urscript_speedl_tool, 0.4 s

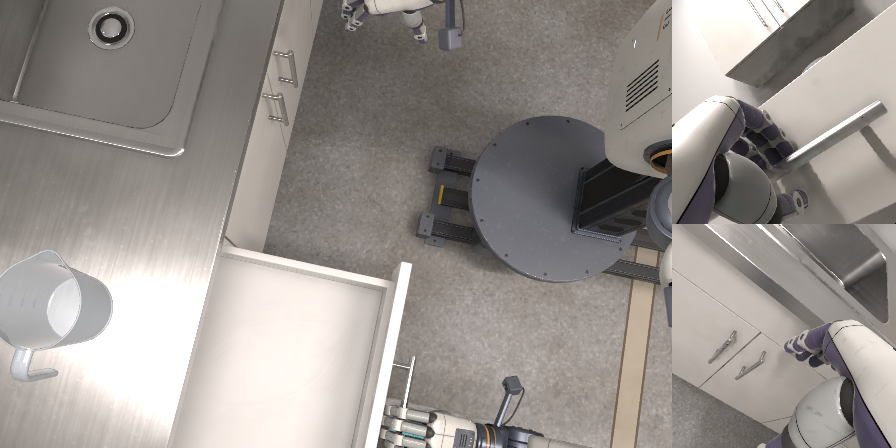R 81 893 474, 0 100 0, -98 0 21, 96, tips 15 -12 123, 21 106 124, 4 106 125, -13 107 122, -28 104 102. L 94 1049 -121, -88 42 20, 41 91 -9, 30, tips 15 -24 124, 20 -69 123, 5 -68 124, -13 -71 121, -27 -71 109. Base. Camera 1849, 0 98 18, 100 0 0

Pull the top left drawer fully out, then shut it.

speedl(in_tool([0.000, 0.000, 0.000, 0.00, 0.00, 0.00]), a=5) # right
rq_move(0) # right
set_thumb([0.000, 0.000, 0.000]) # right
set_index([0.000, 0.000, 0.000]) # right
set_middle([0.000, 0.000, 0.000]) # right
set_ring([0.000, 0.000, 0.000]) # right
set_little([0.000, 0.000, 0.000]) # right
speedl(in_tool([0.002, -0.098, 0.212, 0.00, 0.00, 0.00]), a=5) # left
rq_move(148) # left
set_thumb([0.000, 0.000, 0.000]) # left
set_index([0.001, -0.001, 0.004]) # left
set_middle([-0.006, -0.004, 0.004]) # left
set_ring([-0.002, 0.009, 0.002]) # left
set_little([0.000, 0.000, 0.000]) # left
set_base([0.000, 0.000, 0.000])
